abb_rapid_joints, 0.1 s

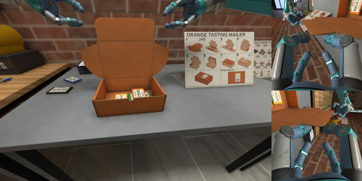R joints 72 29 -21 39 113 -97 -28, 591 -124 1086, -18 92 -34, 68 37 63, 38, tips 0 -26 123, 25 0 123, 0 26 123, -26 0 123. L joints 53 40 -10 74 112 -86 -9, 555 196 1092, 5 -94 -33, -75 18 -64, 38, tips 0 26 123, 26 0 124, 0 -26 123, -26 0 123. Torso joints 432. Base. Head 0 33. Camera 166 0 1045, 84 0 -54, 0 -100 0
T_ROB_R: MoveAbsJ [72.5,28.7,-20.8,39.3,113.2,-96.7,-28.4], vmax, fine, tool0;
T_ROB_R: g_MoveTo 37.9;
T_ROB_R: Set_thumb [0.0,-25.8,123.4];
T_ROB_R: Set_index [25.1,0.0,122.9];
T_ROB_R: Set_middle [0.0,25.6,123.1];
T_ROB_R: Set_ring [-25.7,0.0,122.8];
T_ROB_L: MoveAbsJ [52.5,40.4,-10.3,73.7,111.8,-85.7,-9.2], vmax, fine, tool0;
T_ROB_L: g_MoveTo 38.0;
T_ROB_L: Set_thumb [0.0,25.9,123.3];
T_ROB_L: Set_index [25.8,0.0,123.6];
T_ROB_L: Set_middle [0.0,-25.5,123.2];
T_ROB_L: Set_ring [-25.7,0.0,123.1];
Set_torso [432.5];
Set_base [0.0,0.0,0.0];
Set_head [0.1,32.9];

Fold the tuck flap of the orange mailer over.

T_ROB_R: MoveAbsJ [70.5,27.3,-20.9,43.8,112.3,-93.7,-26.6], vmax, fine, tool0;
T_ROB_R: g_MoveTo 38.5;
T_ROB_R: Set_thumb [0.0,-25.2,123.2];
T_ROB_R: Set_index [25.5,0.0,123.0];
T_ROB_R: Set_middle [0.0,25.3,123.0];
T_ROB_R: Set_ring [-26.1,0.0,122.9];
T_ROB_L: MoveAbsJ [52.0,38.4,-11.3,75.7,109.9,-83.1,-9.0], vmax, fine, tool0;
T_ROB_L: Set_index [26.2,0.0,123.7];
T_ROB_L: Set_middle [0.0,-25.7,123.8];
T_ROB_L: Set_ring [-26.1,0.0,123.7];
Set_base [0.1,0.0,0.0];
Set_head [-0.1,32.9];
